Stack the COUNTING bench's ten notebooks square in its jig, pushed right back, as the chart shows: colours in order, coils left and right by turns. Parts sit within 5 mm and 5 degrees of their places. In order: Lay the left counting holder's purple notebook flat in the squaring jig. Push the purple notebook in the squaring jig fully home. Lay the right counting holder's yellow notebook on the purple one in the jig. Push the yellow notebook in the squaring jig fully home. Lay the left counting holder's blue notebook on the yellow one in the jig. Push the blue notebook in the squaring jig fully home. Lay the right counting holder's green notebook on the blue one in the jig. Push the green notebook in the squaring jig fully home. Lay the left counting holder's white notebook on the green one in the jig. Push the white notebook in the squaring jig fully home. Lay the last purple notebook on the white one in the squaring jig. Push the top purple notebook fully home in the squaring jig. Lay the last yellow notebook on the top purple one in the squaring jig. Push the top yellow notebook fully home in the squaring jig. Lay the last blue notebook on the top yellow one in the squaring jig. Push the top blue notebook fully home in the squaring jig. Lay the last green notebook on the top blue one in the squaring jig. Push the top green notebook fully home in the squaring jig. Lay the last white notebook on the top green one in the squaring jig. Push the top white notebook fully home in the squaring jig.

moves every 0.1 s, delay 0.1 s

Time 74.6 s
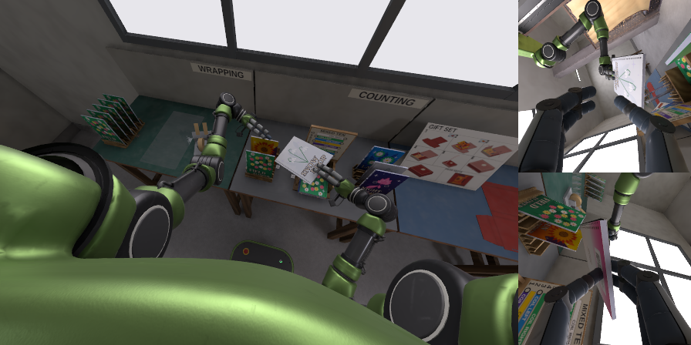C562 R564646334429501571476405478000t500491644i512508647m488509646e554653222 L513644376565498424543583535025t500522645i512480646m488480647e461631324

R502513488475543504500 L498500522544510528500
R500522484483547506500 L500505519545510529500
R503531478491549508500 L502509518545511529500
R505537472497549509500 L502512516544511529500
R508541469501546510500 L503514516544511529500
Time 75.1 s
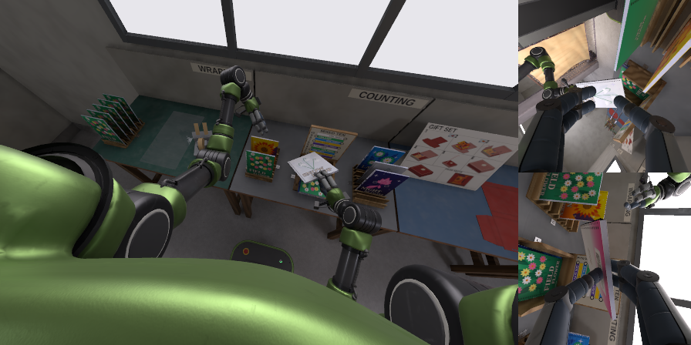C562 R566654329479524595483404520000t500491644i512508647m488509646e552649203 L512647385544562435523562575025t500522645i512480646m488480647e467627327

R509541469503541509500 L504515515543511530500
R509535474504531508500 L504519514540510528500
R507526480504522506500 L503522512536509525500
R504516488503513504500 L501525507527507519500
Rt500526485m500474485 L499527503519505514500
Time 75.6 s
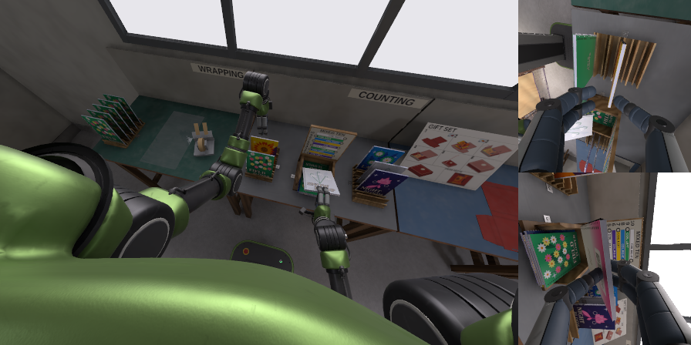C562 R570668320521521595504402521000t500491644i512508647m488509646e566640185 L512655392507597476519523596025t500522645i512480646m488480647e476634318

L498524500511503508500
R499500498500501500500 L498520498
L499512498
hold
L500502499
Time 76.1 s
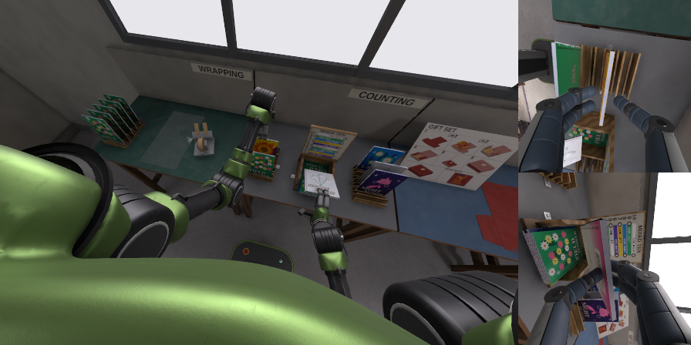C562 R571670319525521595506402520000t500491644i512508647m488509646e569639184 L512663393497599488521512597025t500522645i512480646m488480647e477639310

hold
hold
hold
R500506500
R501514500
R502529502500499500500
